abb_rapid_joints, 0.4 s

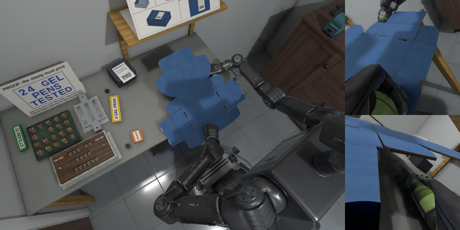R joints 44 16 -10 46 82 -73 -83, 613 -160 698, 17 42 -89, 35 82 46, 28, tips 56 104 75, 26 140 101, 4 153 102, -18 145 97, -40 121 88. L joints 33 44 -72 135 16 -60 41, 327 35 714, 12 -12 -99, -70 70 -17, 0, tips 21 -44 80, 17 -46 124, 6 -44 74, -10 -40 67, -22 -39 60. Torso joints 300. Base. Camera 223 429 1668, 29 -28 -91, -59 -81 6
T_ROB_R: MoveAbsJ [43.6,16.2,-9.6,45.8,81.6,-73.1,-82.7], vmax, fine, tool0;
T_ROB_R: g_MoveTo 28.1;
T_ROB_R: Set_thumb [55.9,103.7,74.6];
T_ROB_R: Set_index [26.2,140.5,100.8];
T_ROB_R: Set_middle [3.9,153.1,102.4];
T_ROB_R: Set_ring [-17.7,144.5,97.3];
T_ROB_R: Set_little [-39.7,120.9,87.8];
T_ROB_L: MoveAbsJ [32.8,44.4,-71.6,134.5,16.5,-60.3,40.7], vmax, fine, tool0;
T_ROB_L: g_MoveTo 0.0;
T_ROB_L: Set_thumb [21.3,-44.2,80.4];
T_ROB_L: Set_index [17.4,-46.4,124.0];
T_ROB_L: Set_middle [6.1,-43.9,74.5];
T_ROB_L: Set_ring [-10.1,-40.2,66.5];
T_ROB_L: Set_little [-22.3,-38.8,59.7];
Set_torso [300.4];
Set_base [0.0,0.0,0.0];

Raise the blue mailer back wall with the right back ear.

T_ROB_R: MoveAbsJ [47.5,14.5,-12.1,40.0,82.4,-80.1,-88.6], vmax, fine, tool0;
T_ROB_R: g_MoveTo 28.4;
T_ROB_R: Set_thumb [55.5,103.7,74.9];
T_ROB_R: Set_index [27.0,143.2,97.2];
T_ROB_R: Set_ring [-17.5,144.5,97.6];
T_ROB_R: Set_little [-40.2,122.9,85.2];
T_ROB_L: MoveAbsJ [34.0,42.5,-68.3,139.9,13.9,-67.9,44.3], vmax, fine, tool0;
T_ROB_L: Set_thumb [21.6,-44.5,80.2];
T_ROB_L: Set_index [16.4,-49.5,125.0];
T_ROB_L: Set_middle [6.0,-43.4,75.0];
T_ROB_L: Set_ring [-10.1,-40.2,66.4];
T_ROB_L: Set_little [-21.9,-38.6,60.4];
Set_base [0.2,0.1,0.0];
